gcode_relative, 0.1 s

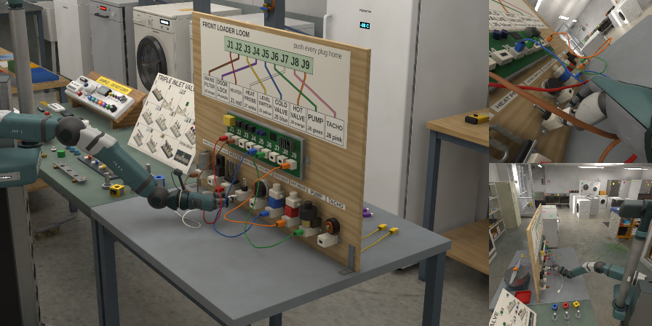R 279 829 78, -34 94 -6, 94 34 -6, 4, tips 12 33 124, 15 60 126, 7 45 63. Base. Camera 2529 463 995, -93 17 -33, 18 98 -1

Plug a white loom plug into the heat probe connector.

G91 G1 X0.0 Y-0.3 Z0.8 A-0.3 B0.8 C0.0 S0.0
